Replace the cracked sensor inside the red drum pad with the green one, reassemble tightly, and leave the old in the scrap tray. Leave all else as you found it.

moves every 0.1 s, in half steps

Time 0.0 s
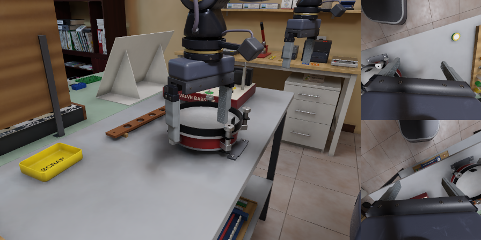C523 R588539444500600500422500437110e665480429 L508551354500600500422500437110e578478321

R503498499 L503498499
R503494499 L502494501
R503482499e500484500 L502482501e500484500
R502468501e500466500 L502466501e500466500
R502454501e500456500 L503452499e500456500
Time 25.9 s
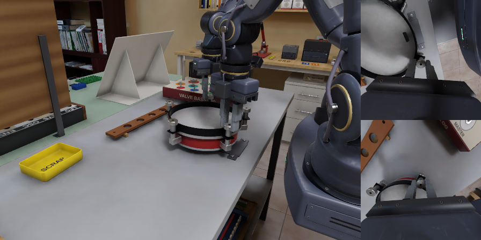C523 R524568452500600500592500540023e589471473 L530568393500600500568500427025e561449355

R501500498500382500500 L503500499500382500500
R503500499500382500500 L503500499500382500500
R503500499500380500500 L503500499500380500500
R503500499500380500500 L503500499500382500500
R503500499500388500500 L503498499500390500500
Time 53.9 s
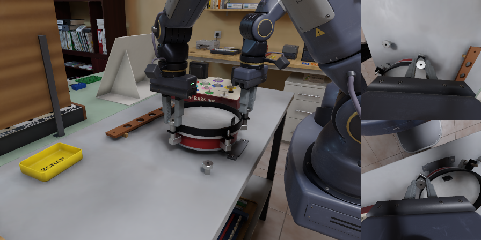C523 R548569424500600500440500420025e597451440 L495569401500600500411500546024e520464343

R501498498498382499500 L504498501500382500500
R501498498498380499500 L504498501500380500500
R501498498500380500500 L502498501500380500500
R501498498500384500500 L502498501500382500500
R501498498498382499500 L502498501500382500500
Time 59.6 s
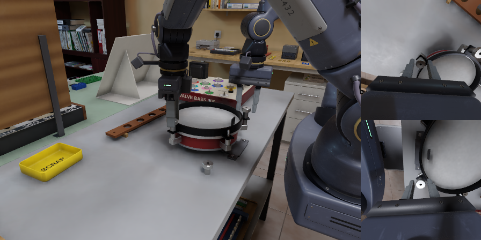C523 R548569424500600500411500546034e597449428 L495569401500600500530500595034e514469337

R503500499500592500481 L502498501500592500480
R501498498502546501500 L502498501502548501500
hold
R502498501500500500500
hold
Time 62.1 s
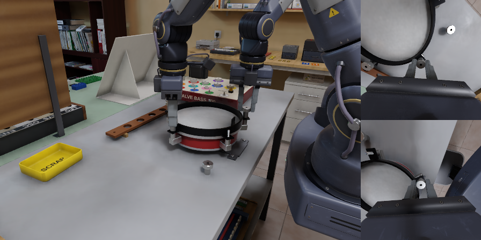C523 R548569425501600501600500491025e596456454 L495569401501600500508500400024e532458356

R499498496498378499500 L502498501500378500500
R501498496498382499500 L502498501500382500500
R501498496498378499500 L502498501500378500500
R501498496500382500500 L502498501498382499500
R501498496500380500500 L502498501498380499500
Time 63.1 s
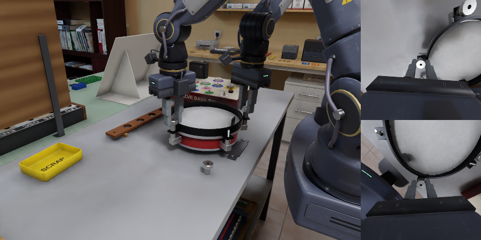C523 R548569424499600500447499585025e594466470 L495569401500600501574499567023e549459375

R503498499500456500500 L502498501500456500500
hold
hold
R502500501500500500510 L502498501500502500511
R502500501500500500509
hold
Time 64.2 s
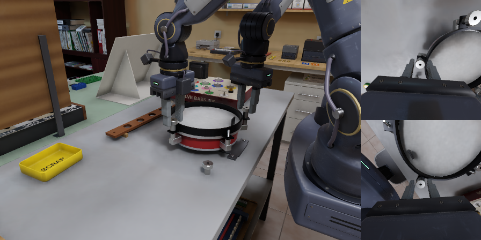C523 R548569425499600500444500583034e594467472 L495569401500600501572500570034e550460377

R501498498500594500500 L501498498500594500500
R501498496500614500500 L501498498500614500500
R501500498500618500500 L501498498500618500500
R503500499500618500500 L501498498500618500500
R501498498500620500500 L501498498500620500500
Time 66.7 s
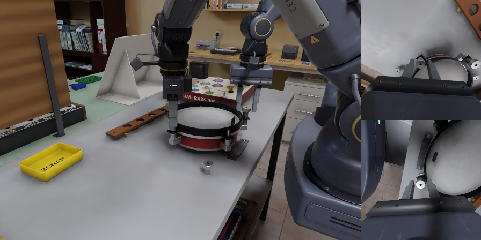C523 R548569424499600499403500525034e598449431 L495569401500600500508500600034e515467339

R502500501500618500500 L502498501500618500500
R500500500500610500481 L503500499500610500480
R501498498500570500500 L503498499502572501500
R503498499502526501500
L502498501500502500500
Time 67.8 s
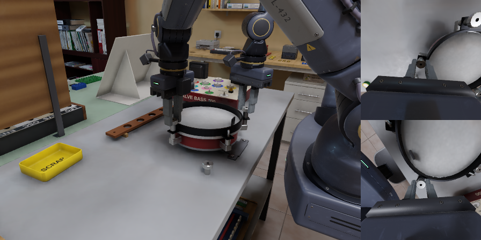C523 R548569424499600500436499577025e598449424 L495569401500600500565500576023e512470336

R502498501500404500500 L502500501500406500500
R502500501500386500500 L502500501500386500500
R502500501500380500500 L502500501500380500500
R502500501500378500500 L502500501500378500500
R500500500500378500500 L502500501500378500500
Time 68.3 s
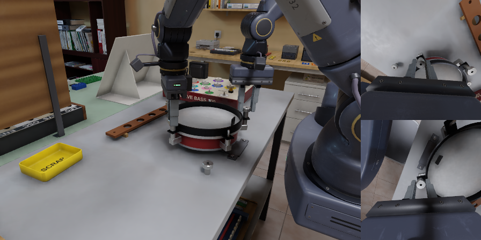C523 R548569424499600500401499487025e598450434 L495569401500600500470500596023e517466340

R500498500500380500500 L502500501500380500500
R500498500500382500500 L502500501500382500500
R500498500500380500500 L502500501500380500500
R498498499500378500500 L502500501500378500500
R498498499500380500500 L502500501500380500500
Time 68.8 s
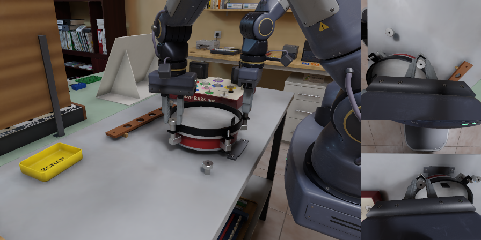C523 R549569424500600499469500405025e597452443 L495569401500600499401500514023e523462346

R498500499500380500500 L502500501500380500500
R498500499500380500500 L502500501500380500500
R499500497500380500500 L502500501500378500500
R499498497500382500500 L502500501500380500500
R499498497500378500500 L502500501500380500500
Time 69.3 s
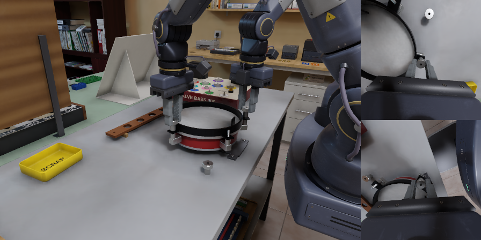C523 R549569425501600500572500430025e596454451 L495569401501600500445500417023e529459352

R499500497498378499500 L502500501500382500500
R499500497498380499500 L502500501500382500500
R499500496498380499500 L502500501500380500500
R499500496498382499500 L502500501500380500500
R501500496498380499500 L502500501500378500500
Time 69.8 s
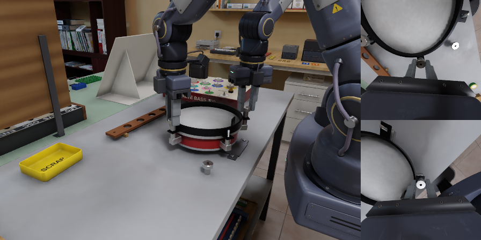C523 R548569425500600501593499535025e596458458 L495568401500600500551500414023e536457360

R501500496498382499500 L502500501500382500500
R501500496500380500500 L502500501500380500500
R501500496500382500500 L502500501500382500500
R503500497498378499500 L502500501500380500500
R503500499500378500500 L502500501500380500500
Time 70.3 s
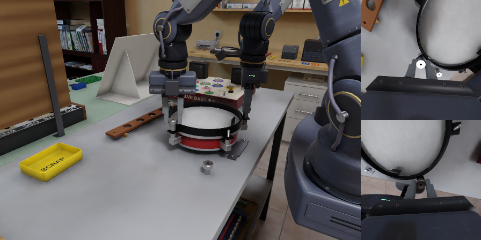C523 R548568424499600500509500600025e595463466 L495568401500600501600500509023e544457370

R503500499500382500500 L502500501500382500500
R503500499501392498500 L502500501500390500500e536516548
R503500499501432498500 L502498501500432500500
R502500501500476500500
R502500501500496500500 L502498501500498500500
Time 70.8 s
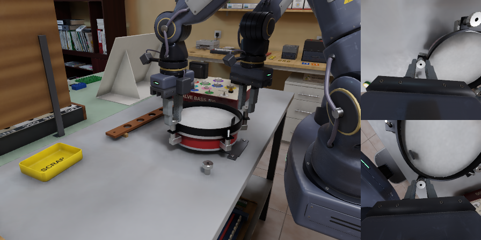C523 R548568424499600500438499579025e594468472 L495568401500600500566500575023e551460378

hold
hold
R502500501500502500510 L502498501500500500511
R502500501500500500509
hold
hold
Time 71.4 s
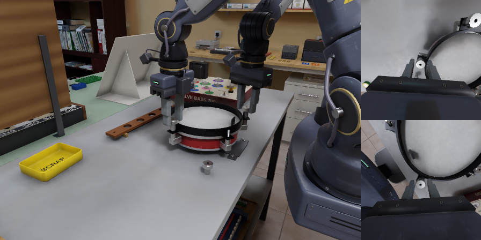C523 R548569425499600500438500578034e594468472 L495568401500600500566500575034e552460378

R501498498500510500500 L503500499500510500500
R501498496500552500500 L503500497500552500500
R501498498500594500500 L501500496500594500500
R501498498500612500500 L501500498500614500500
R501498498500618500500 L501498498500618500500
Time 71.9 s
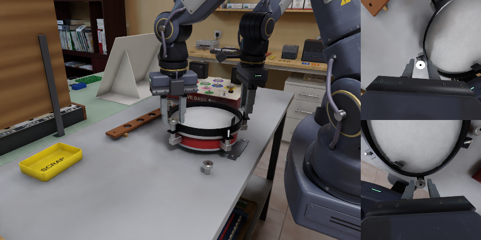C523 R548568424500600500503500600034e595464468 L495569401500600500599500514034e547458372

R503500499500620500500 L501498498501618498500
R503500499500620500500 L501498498501618498500
R501498498502620501500 L503498499500620500500
R501498498502618501500 L503500499500620500500
R503498499500618500500 L503500499500618500500
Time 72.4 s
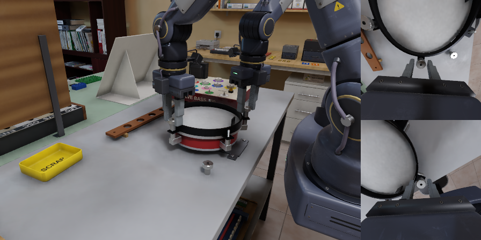C523 R548568424500600501591500541034e596459459 L495569401501600500556500417034e538457362

R503498499500622500500 L501498498500620500500
R503498499500622500500 L503498499500620500500
R501500498500618500500 L503500499500618500500
R501500498500618500500 L503500499500620500500
R503498499500618500500 L501498498500618500500
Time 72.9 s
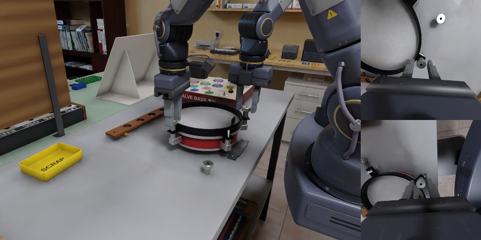C523 R548568424501600500576500435034e596455452 L495569401500600500449500414034e531458354

R502498501500620500500 L501498498500620500500
R502500501500620500500 L503498499500618500500
R501500498500620500500 L502500501500620500500
R501498498500618500500 L502500501500618500500
R502498501500618500500 L501498498500618500500
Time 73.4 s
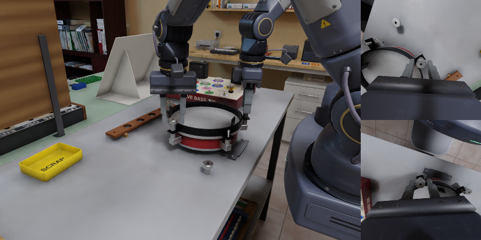C523 R548568424500600499475499403034e597452444 L495568401500600500400500507034e524461347

R502498501500618500500 L501498498500618500500
R503500499500620500500 L503500499500620500500
R503500499500620500500 L502500501500620500500
R503500499500620500500 L502498501500620500500
R501498498500620500500 L502498501500620500500
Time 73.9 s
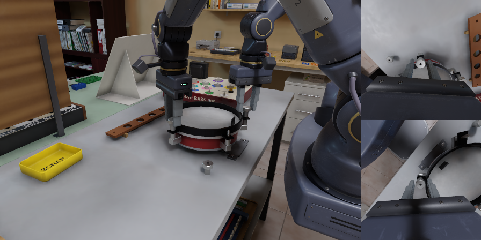C523 R548569424500600499402499482034e598450435 L495568401500600500465500594034e518465341

R503498499500618500500 L503500499500618500500
R502500501500618500500e498498468 L501500498500618500500
R502500501500620500500 L502498501500620500500
R502498501500610500481 L502498501500610500480
R503498499500568500500 L503498499502570501500
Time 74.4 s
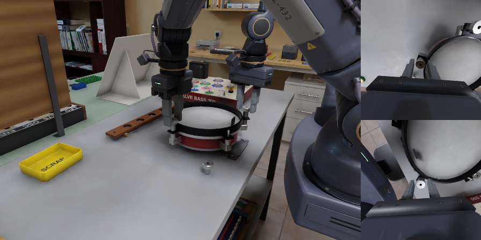C523 R548568424499600500435500576034e598449426 L495568401500600500563500578034e513470336

R503500499500526500500
L502498501500504500500
hold
hold
R502500501500490500500 L502498501500490500500
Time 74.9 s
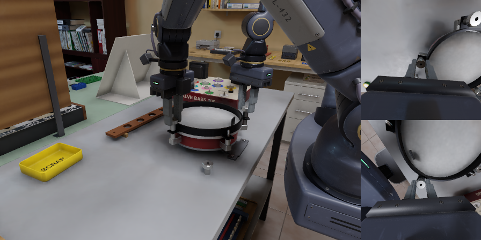C523 R548568424499600500438500578025e598449424 L495568401500600500566500575024e512470335

R502500501500450500500 L502498501500450500500
R502500501500406500500 L502498501500406500500
R502500501500384500500 L502498501500384500500
R502500501500380500500 L502498501500380500500
R502500501500380500500 L502498501500380500500
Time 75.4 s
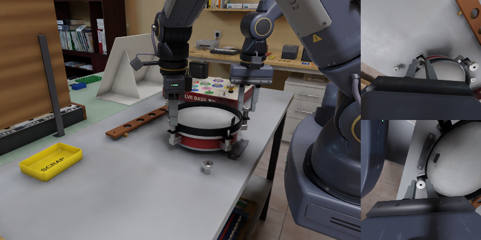C523 R548568424500600499400500498025e598450433 L495568401500600500481500598024e516466339

R500500500500382500500 L502498501500382500500
R500500500500380500500 L502498501500380500500
R500500500499380502500 L502498501500380500500
R500500500499380502500 L502498501500380500500
R498500499500380500500 L502498501500380500500
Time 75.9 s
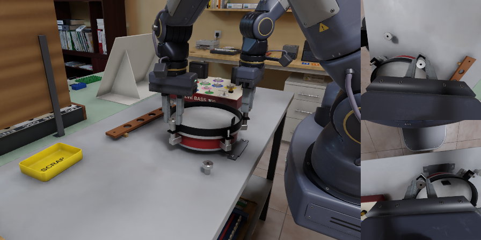C523 R549568424501600500459500409025e598451442 L495568401500600500403500525024e522462345

R498500499500380500500 L502498501500378500500
R498500499499382502500 L502498501500382500500
R498500499497378501500 L502498501500380500500
R499500497498380499500 L502498501500380500500
R499500497500380500500 L502498501500380500500
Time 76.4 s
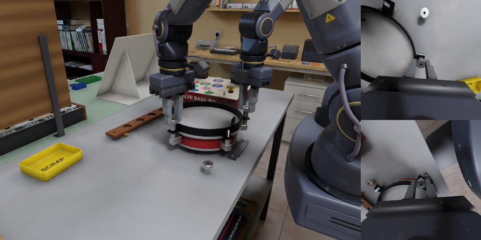C523 R549568425501600501564500423025e597454450 L495568401500600500435500424024e528459351

R499500497497382501500 L502498501500382500500
R499500497498378499500 L502498501500380500500
R499500496500380500500 L502498501500380500500
R499500496498380499500 L502498501500380500500
R499500496498380499500 L502498501500380500500
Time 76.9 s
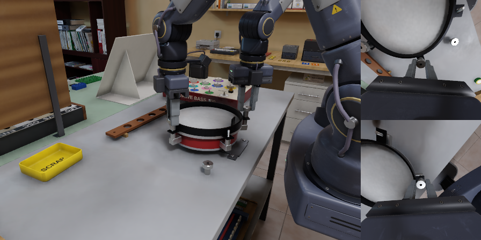C523 R548568425500600501597499524025e596457457 L495568401501600500540500408024e535457359

R501500496498382499500 L502498501500382500500
R501500496498380499500 L502498501500380500500
R501500496500380500500 L502498501500380500500
R501498496500380500500 L502498501500382500500
R503498497500380500500 L502496501500382500500
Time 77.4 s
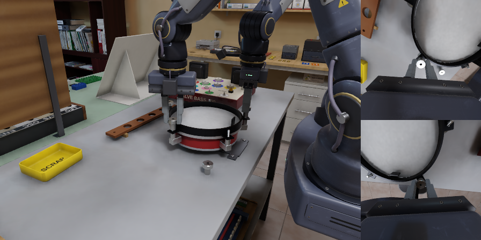C523 R548568424499600501520499598025e595462465 L495568401501600500600499497024e543457367

R503496499500378500500 L502496501500378500500
R503494499501382498500 L502494501500380500500
R503492499501390498500 L502492501500390500500
R503496499500430500500 L502492501500432500500
L502494501500476500500
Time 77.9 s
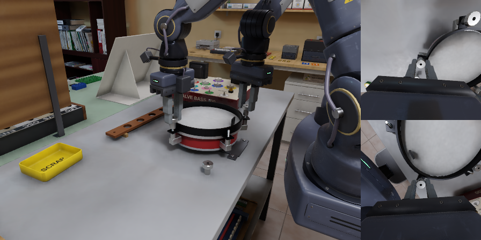C523 R548567424499600500438499578025e595467472 L495567401500600500567500575024e551459377

L502498501500496500500
hold
R500496500500500500500 L502496501
R500486500e506502506 L500480500502506501500
R502476501500504500500e515498507 L497464501502518501500
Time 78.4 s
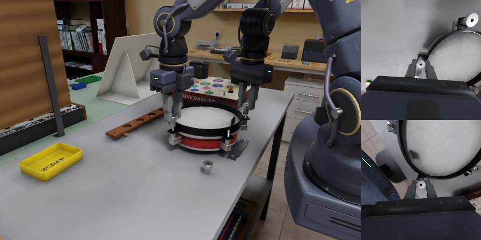C523 R548566424499600500438500579025e595467472 L495565401500600500568500573023e552459377

R509468511500520500500 L484464503500554500500
R516468527500540500500 L467476504500588500500
R526480543500558500500 L458488505500600500500
R532496555500572500500 L453496507500606500500
R529522552500576500500 L458510507500604500500
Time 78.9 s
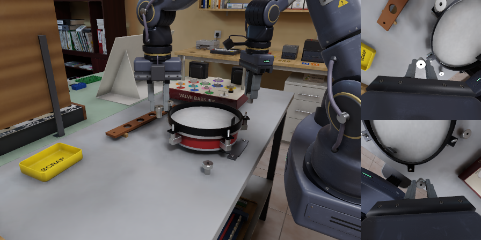C523 R554562435499600500483500599025e609461470 L484561403500600500600500498023e542459370

R522544541501574498500 L465526505500604500500
R516560527501574498500 L473538504502604501500
R510566514502574501500 L480542502502606501500
R505560504502566501500 L490544499500604500500
R503552499502560501500 L494548498500606500500
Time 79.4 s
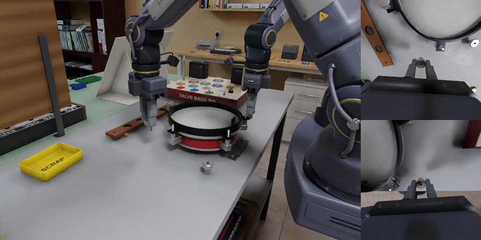C523 R556578440500600500548499588025e603463471 L478572404500600500553500415023e528464367

R503540499500546500500 L498548499500604500500
R503530499500534500500 L501548498500602500500
R503524499500520500500 L503544499500592500500
R501518498 L503538499500576500500
R501514498 L503530499500544500500
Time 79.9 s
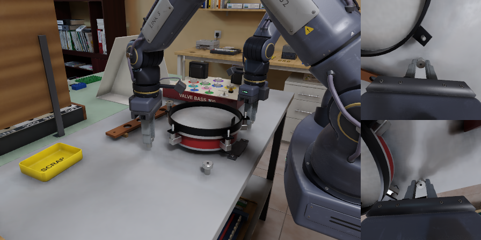C523 R557586440500600500565499576025e595466471 L478584404500600499474500403023e519471364

R500510500 L501520498
R502506501 L501512498500502500500
R503504499 L503508499
L502504501
R501500498
hold
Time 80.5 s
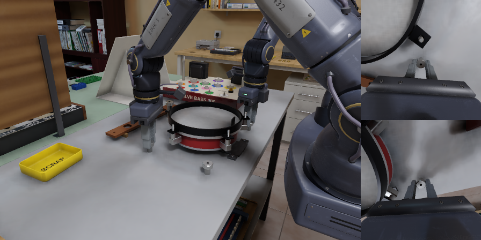C523 R557587440500600500565499576025e594467472 L478587404501600499472500404023e517473365

hold
R501500498500500500510 L501500498500500500511
hold
hold
hold
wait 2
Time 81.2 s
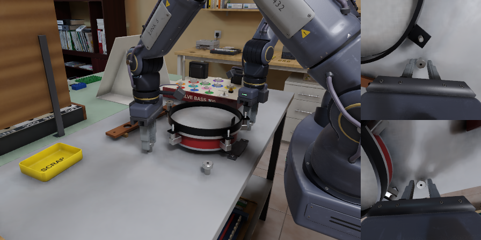C523 R556587440501600500565499576035e593467472 L478587404501600499472499404034e517473365

R503494499 L503488499
R503484499 L503468499502502501500
R503472499500504500500 L502454501502526501506
R501462498500510500500 L500450500500568500500
R500454500499524502500 L500452500500596500500
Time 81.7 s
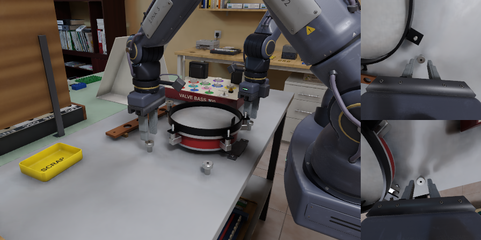C523 R557582440500600500568499574035e598464470 L478579404500600500450500414034e518469360

R500450500500546500500 L502452501500606500500
R501448498500562500475 L505452504500608500500
R501446498500568500500 L505452510500610500500
R502446501500566500500 L507456515500606500500
R501446503500566500500 L509460522500606500500
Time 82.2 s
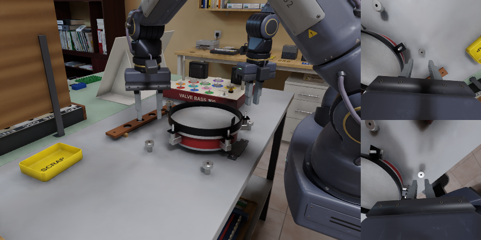C523 R556568440500600500596500528012e610457463 L479567406500600500400500496040e517467351

R501446504501566498500 L513466530500608500500
R500450506501564498500 L516474535500606500500
R499452510500562500500 L518482540500608500500
R501460515500556500500 L519488542500608500500
R501470517500546500500 L521494545500608500500
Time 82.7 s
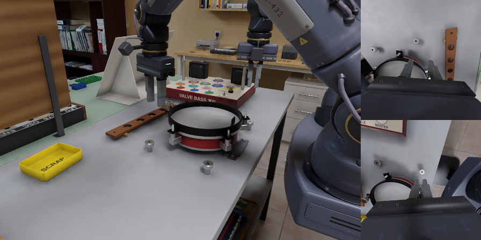C523 R556555443501600500595500469010e620453457 L483560416500600499444500583040e514471351

R499482516500532500500 L519498542500606500500
R499490515500522500500 L519500542502608501500
R500496513500516500500 L519500544502608501500
R502498507500510500500 L517500542500606500500
R501498503 L521502543500608500500
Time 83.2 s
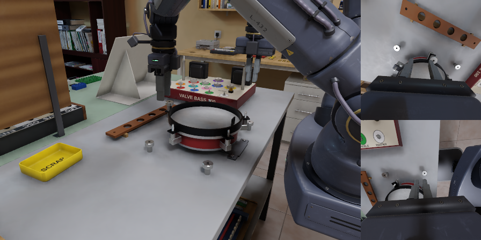C523 R556552447501600500587499450010e622452456 L488560429499600500540500592040e509478357

L520506541500602500500
L516508535500588500500
L511510523501566498500
L506508513500544500500
L503506503502524501500
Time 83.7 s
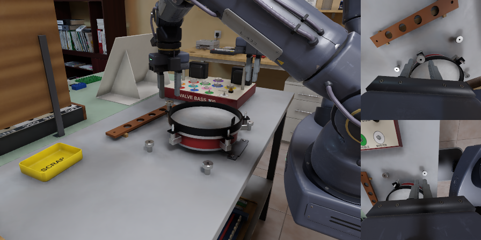C523 R556552447501600500586499450010e622452456 L491563437500600500591500542040e506484362

L502504501502514501500
L501502498
hold
L503498499500500500500
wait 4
L501498496
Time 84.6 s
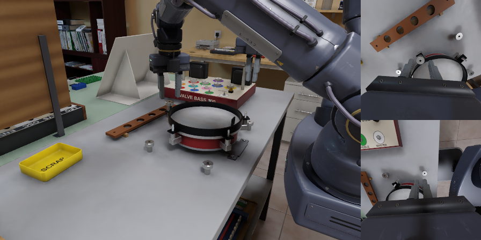C523 R556552447501600500587499450010e622452456 L491563437500600500593500536040e506485362

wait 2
L501500498
hold
L501502498
L501512498
L501526498
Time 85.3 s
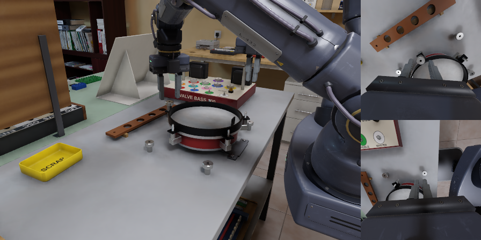C523 R556552447501600500587499450010e622452456 L491565437500600501593500536040e505485362

L501528498
L501520498500500500474
hold
L501502498
hold
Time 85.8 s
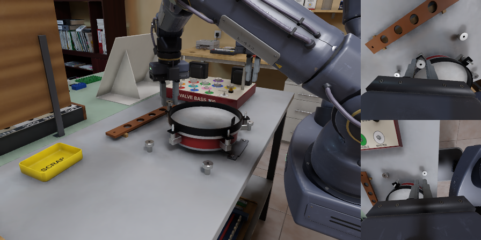C523 R556552447501600500587499450010e622452456 L491569437500600500593500536025e504487363

hold
hold
L501498498500492500500
L501498498500452500500
L501498498500406500500
